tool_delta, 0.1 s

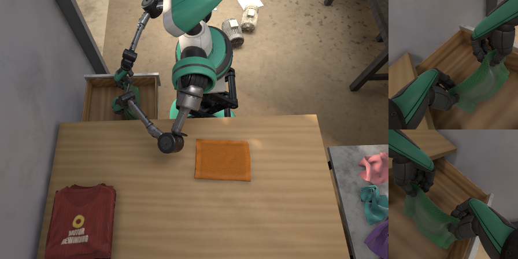R -393 1387 876, 20 97 -11, -95 17 -26, 6, tips 17 39 123, 21 60 125, 4 61 125, -12 59 121, -28 57 109. L -387 1389 744, 20 97 13, 97 -18 -18, 7, tips 17 -39 123, 20 -61 125, 4 -61 125, -13 -57 121, -28 -58 109. Base. Camera 2176, 0 92 40, 100 0 0

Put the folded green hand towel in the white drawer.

R495520502500500500494t500513495i500491497m500496498r500500500 L495479503500500500493t500487495i500508498m500504499r500500500l500500500 B500500500
